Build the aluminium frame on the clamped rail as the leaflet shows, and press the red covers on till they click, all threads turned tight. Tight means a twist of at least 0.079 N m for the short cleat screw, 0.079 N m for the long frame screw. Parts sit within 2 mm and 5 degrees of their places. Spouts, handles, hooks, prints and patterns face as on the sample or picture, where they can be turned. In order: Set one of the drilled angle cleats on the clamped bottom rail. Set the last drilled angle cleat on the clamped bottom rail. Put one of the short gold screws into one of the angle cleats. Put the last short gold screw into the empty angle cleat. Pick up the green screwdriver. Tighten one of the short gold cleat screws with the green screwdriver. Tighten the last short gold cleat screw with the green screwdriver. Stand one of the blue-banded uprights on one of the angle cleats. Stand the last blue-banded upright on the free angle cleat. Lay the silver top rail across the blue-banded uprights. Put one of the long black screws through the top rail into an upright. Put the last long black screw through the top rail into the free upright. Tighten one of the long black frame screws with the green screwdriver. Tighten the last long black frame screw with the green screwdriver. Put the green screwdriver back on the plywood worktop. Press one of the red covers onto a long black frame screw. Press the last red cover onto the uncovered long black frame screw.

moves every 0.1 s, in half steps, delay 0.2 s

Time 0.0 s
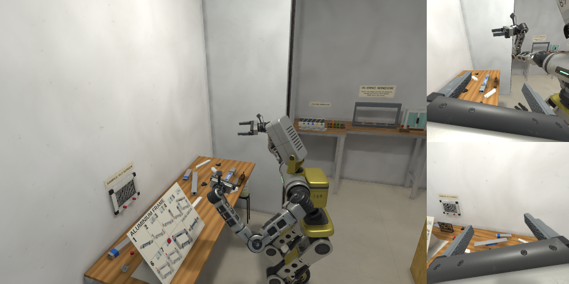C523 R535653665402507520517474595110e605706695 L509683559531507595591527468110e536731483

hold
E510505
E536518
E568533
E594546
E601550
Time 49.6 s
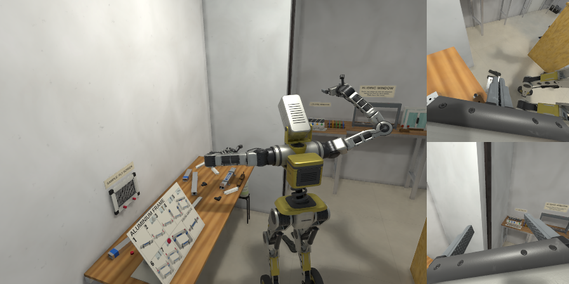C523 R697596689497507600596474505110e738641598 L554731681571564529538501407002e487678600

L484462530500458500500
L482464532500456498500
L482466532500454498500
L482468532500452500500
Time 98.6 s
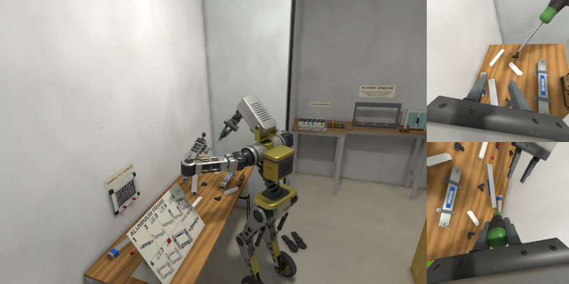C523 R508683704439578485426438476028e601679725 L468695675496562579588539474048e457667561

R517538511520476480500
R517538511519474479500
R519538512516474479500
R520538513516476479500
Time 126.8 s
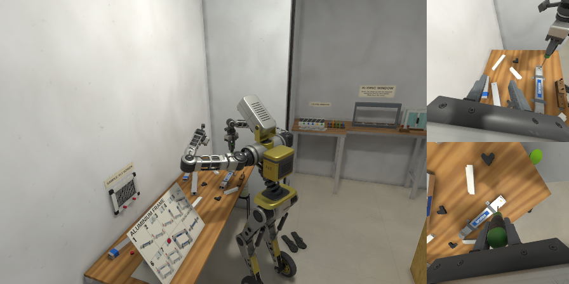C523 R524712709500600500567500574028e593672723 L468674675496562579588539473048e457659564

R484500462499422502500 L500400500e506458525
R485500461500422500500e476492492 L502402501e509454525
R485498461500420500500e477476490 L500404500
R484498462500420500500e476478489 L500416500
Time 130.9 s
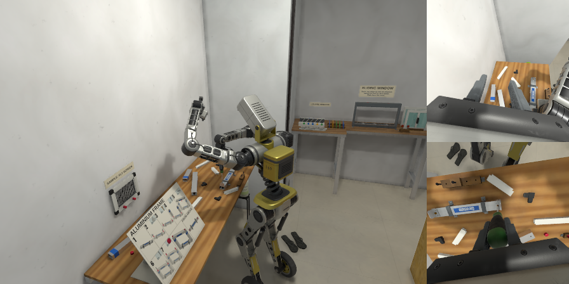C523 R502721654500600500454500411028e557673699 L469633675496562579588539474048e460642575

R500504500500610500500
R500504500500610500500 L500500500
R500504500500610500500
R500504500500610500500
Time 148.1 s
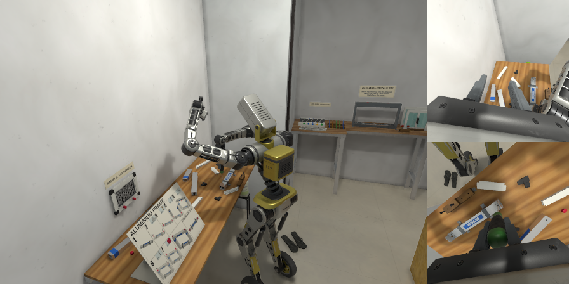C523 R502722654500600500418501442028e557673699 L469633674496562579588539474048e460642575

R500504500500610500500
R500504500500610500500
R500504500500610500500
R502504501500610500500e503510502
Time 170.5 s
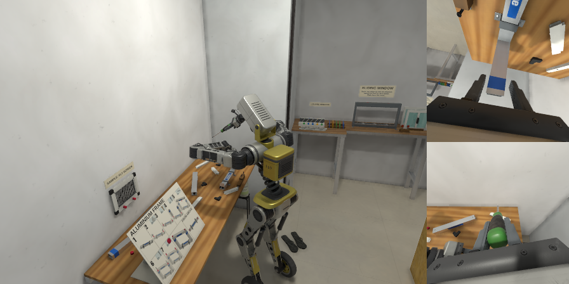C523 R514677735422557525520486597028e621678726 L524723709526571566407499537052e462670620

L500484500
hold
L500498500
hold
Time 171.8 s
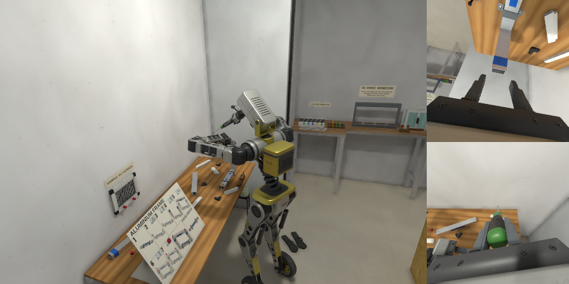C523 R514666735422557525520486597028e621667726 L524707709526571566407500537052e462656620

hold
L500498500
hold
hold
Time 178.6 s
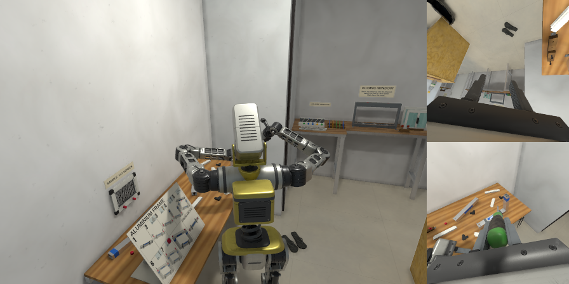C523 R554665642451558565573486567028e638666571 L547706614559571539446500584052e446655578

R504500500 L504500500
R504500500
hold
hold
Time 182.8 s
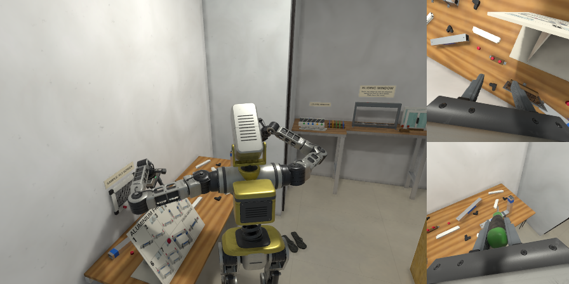C523 R554665642450557565572486568028e637665573 L409707571521593531480535409059e409666483

Le498468498
Re500504500 Le500462498
Le502464500
Le502462500
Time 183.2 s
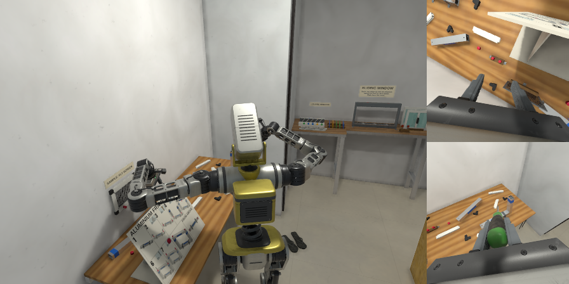C523 R554665642450557565572486568028e637666573 L409707571521593531479535409059e409660483

Le502464502
Le504460500
L500500500e504460502
Le504462506
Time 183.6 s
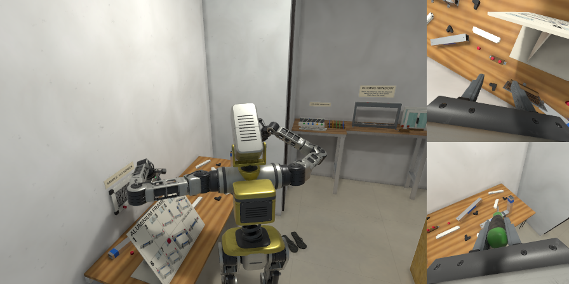C523 R554665642450557565572486568028e637666573 L409707571521593531480535409059e409652483

Le506458506
Le508458504
Le508460508
Le508460510
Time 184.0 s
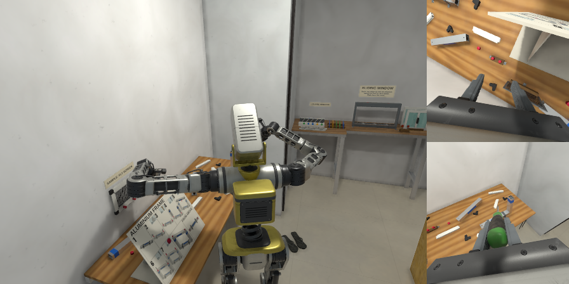C523 R554665642450557565572486568028e637666573 L409707571521593531480535409059e411643484

Le509456512
Le511454517
Le511458519
Le513458519
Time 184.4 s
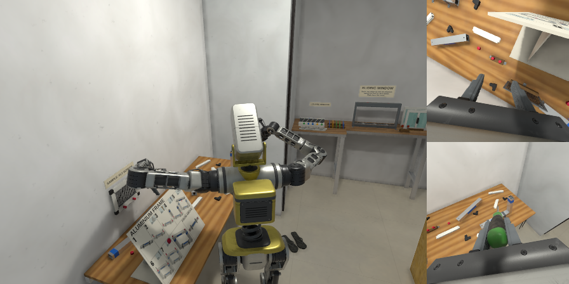C523 R554665642450557565572486568028e637666573 L409708571521593531480535409059e413634487

Le515456523
Le515456525
Le515462523
L500500500
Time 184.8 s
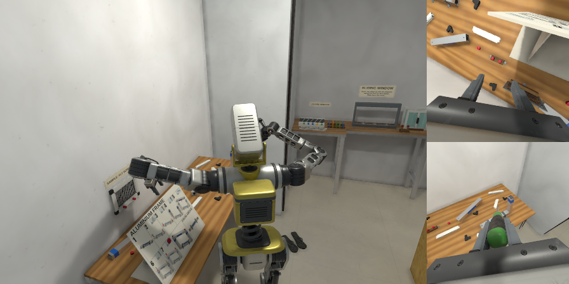C523 R554665642450557565572486568028e637666573 L409707571521593531480535409059e416624492

hold
hold
hold
L500502498
L494504492498496500500
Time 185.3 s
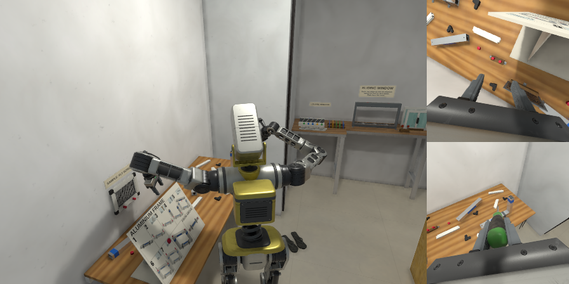C523 R554665642450557565572486568028e637666573 L409707571521593531480535409059e417622494

L487508483496490500500
L475516469494480498500
L464522454492472498500
L451530440488462497500
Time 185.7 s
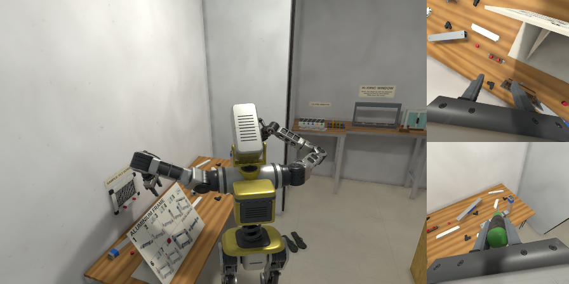C523 R554665642450557565572486568028e637666573 L405710566519594530490532406059e417621493

L443536429486456495500
L440538423484452495500
L440536421484452497500e504492506
L440536421484452497500
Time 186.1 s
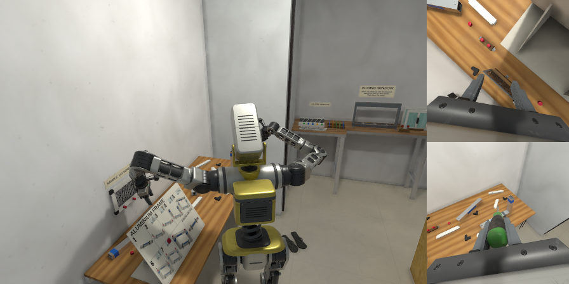C523 R554665642450557565572486568028e637666573 L395717553513596526519523405059e419620491

L440536421484452497500
L440538419484452497500
L440538419484454499500
L442538421484456499500
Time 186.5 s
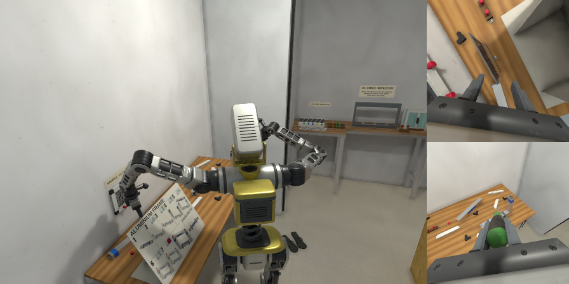C523 R554665642450557565572486568028e637666573 L381725535508598518552512416059e418621492

L442542425486458499500
L439550435490462498500
L439556447492470498500
L446562461494480498500
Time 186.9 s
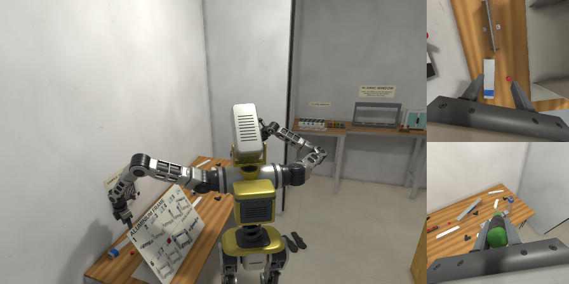C523 R554665642450557565572486568028e637666573 L367736518505599510578502438059e413628494

L453564476496488500500
L466564490498494500500
L478560501498496500500
L488546505
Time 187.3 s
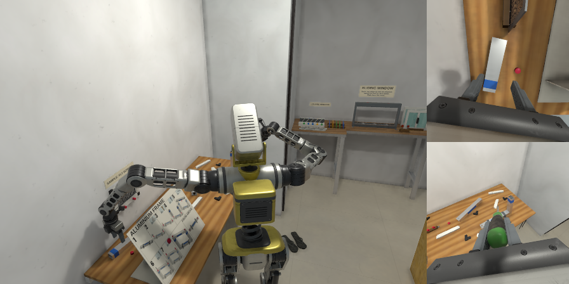C523 R554665642450557565572486568028e637666573 L358748513505600508583500444059e407644498

L496528504
L498512502
hold
hold
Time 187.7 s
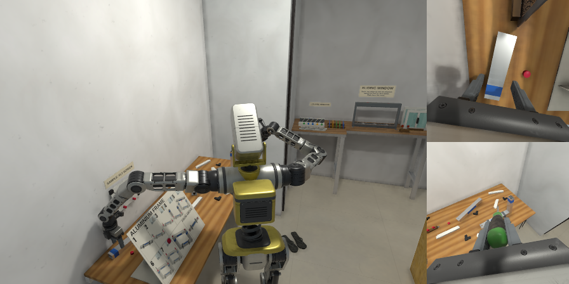C523 R554665642450557565572486568028e637666573 L356755514505600507584500445059e405650500

L502500502
hold
L500502500
L500510500
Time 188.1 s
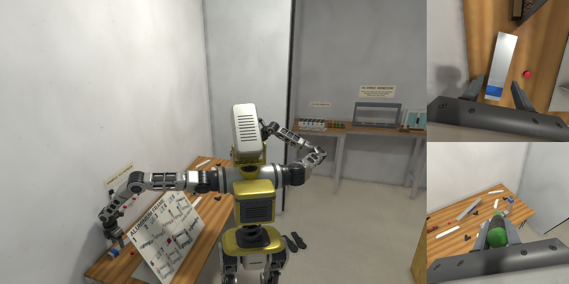C523 R554665642450557565572486568028e637666573 L357755514505600507584500445059e405650500

L500522502
L500530502
L498534502
L500530500
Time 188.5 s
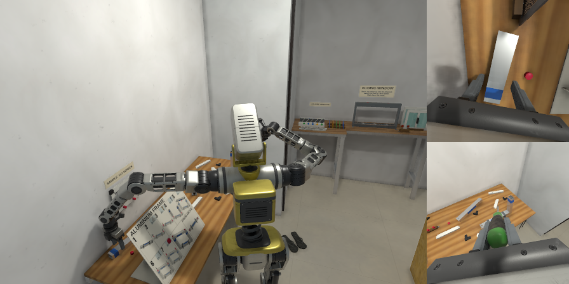C523 R554665642450557565572486568028e637666573 L357759514505600507584500445059e404654502

L500524500
hold
L500504500
hold
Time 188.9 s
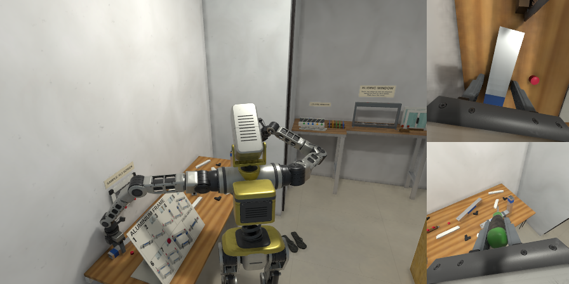C523 R554665642450557565572486568028e637666573 L356764515505600507584500445059e404658504

L500500500500502502460
L500500500500502500460
L500500500500500500460
L500500500500498500490
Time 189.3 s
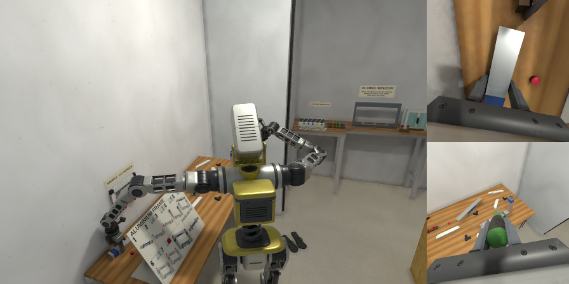C523 R554665642450557565572486568028e637666573 L356764515505600507583500444038e404658504

L500496500500500500490
L500492500500500500490
L500484500
L500474500
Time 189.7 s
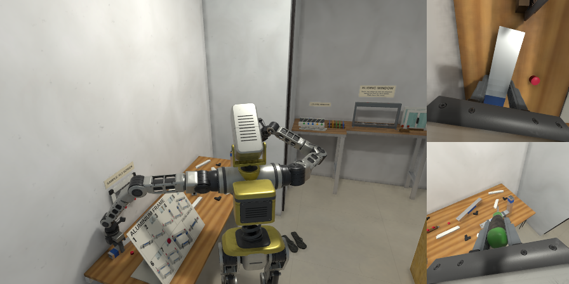C523 R554665642450557565572486568028e637666573 L357763515505600507583500445039e404657503

L500472498
L500478500
L500488500
hold
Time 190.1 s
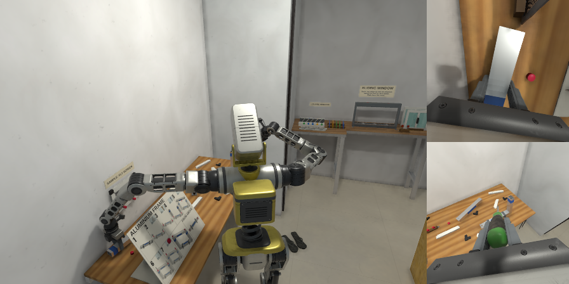C523 R554665642450557565572486568028e637666573 L356759514504600507583500445039e405653502

hold
hold
L504492496502500498500
L506480490504500498500
L513460481506500496500
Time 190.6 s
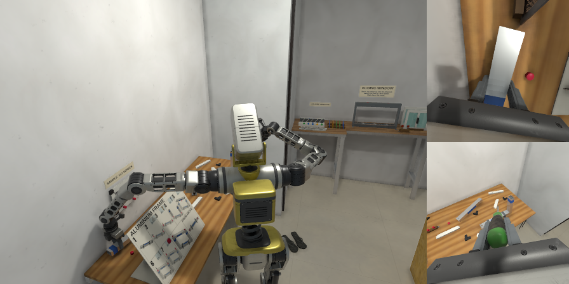C523 R554665642450557565572486568028e637666573 L357758514505600508583500445039e405652501

L519442473510498494500
L529424475512496491500
L541414488515492489500
L548414510513490487500
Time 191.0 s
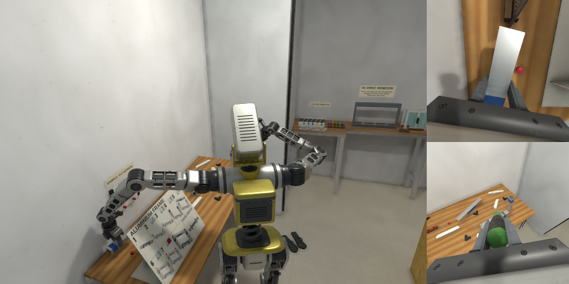C523 R554665642450557565572486568028e637666573 L362743509510598516585500447039e408642495

L550418532511488485500
L551430555509486484500
L551444573507484486500
L548454582505484486500
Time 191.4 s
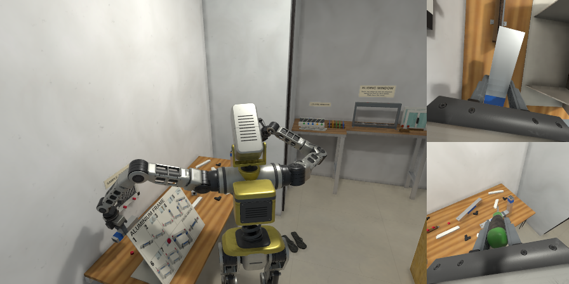C523 R554665642450557565572486568028e637666573 L373727518517595525589495456039e414627490

L548460588503484484500e511468531
L548466590503484482500
L548468590503484482500
L548470590503484482500
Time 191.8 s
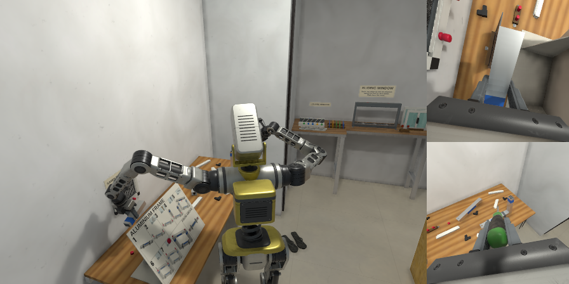C523 R554665642450557565572486568028e637666573 L383719537525592529593485467039e417620496

L548472590503486480500
L548474590503486478500
L548476592503484476500
L550480593503484474500e490510534
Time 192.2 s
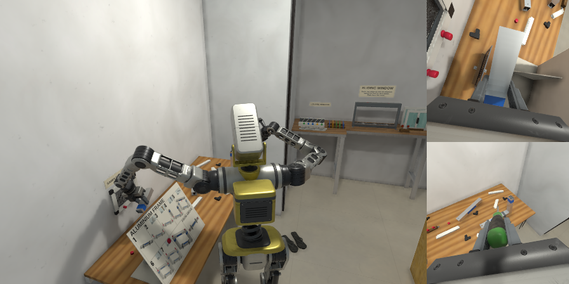C523 R554665642450557565572486568028e637666573 L393713554534588533593473475039e417619501

L552480593503482472500
L552480593505480470500
L552480591508478468500
L552482583510478466500
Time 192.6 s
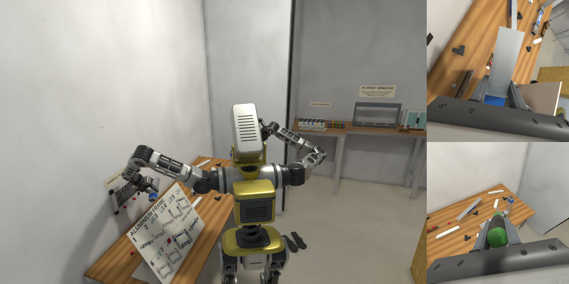C523 R554665642450558565572486568028e637666573 L404709575546579540588455487039e414622508

L550484577512476465500
L549484570512474465500
L545486566512474467500
L543486562512476469500e484536499
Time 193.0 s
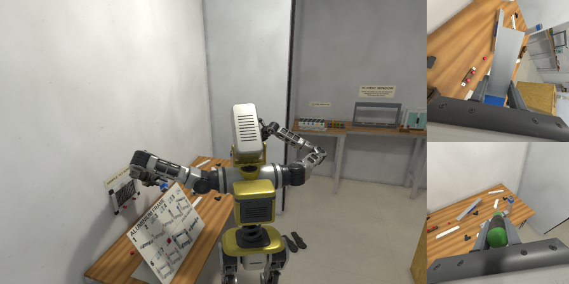C523 R554665642450557565572486568028e637666573 L416705594557559557573431499039e410630509

L541486558512476469500e486538499
L540488552512476469500e486542497
L534488548511478473500
L524490535509484480500
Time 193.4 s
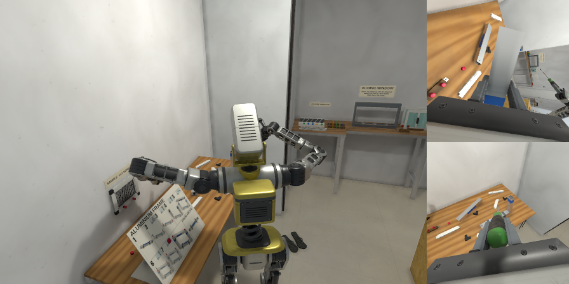C523 R554665642450558565572486568028e637666573 L425703606557540571554416504039e407638509

L515496521505490488500
L506498508502496494500
L502498502
hold
